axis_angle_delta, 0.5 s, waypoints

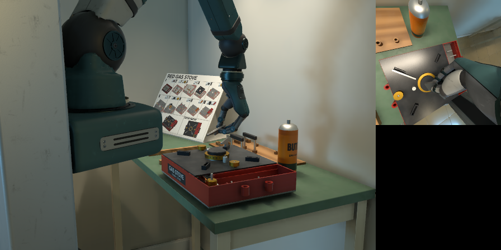R 538 127 160, -16 58 -80, 9 -80 -60, 0, tips 15 39 124, 22 53 125, 4 54 126. Base. Camera -289 -607 383, 67 71 -19, 73 -69 -1

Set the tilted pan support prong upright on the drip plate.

position: 2.2 -4.5 -0.1; rotation: -0.29 0.49 -0.82 44.7; gripper: 0.0; thumb: 0.3 2.2 -0.9; index: -0.2 -1.3 -0.6; middle: 0.0 -0.9 -0.4
base: 0.0 0.0 0.0
